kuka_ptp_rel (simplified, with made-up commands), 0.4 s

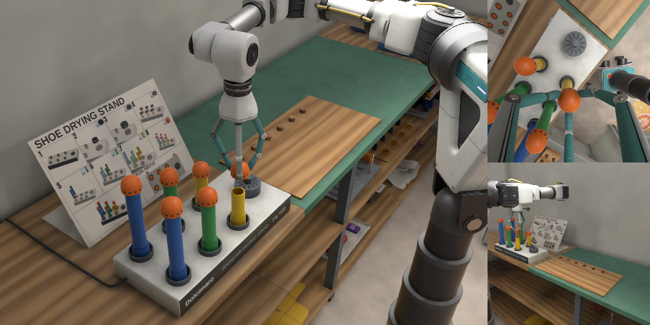R joints 94 50 -95 105 -87 87 91, 470 -163 1043, -2 2 -100, -80 60 3, 35, tips 0 -23 198, 21 12 199, -21 12 199. Torso joints 439. Base. Camera 578 773 1742, -10 -80 -58, -99 12 1

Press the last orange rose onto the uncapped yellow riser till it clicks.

PTP_REL {A1 -1.43, A2 -0.39, A3 -0.41, A4 -0.48, A5 -1.24, A6 -1.25, A7 -0.04}
GRIP(20.8)
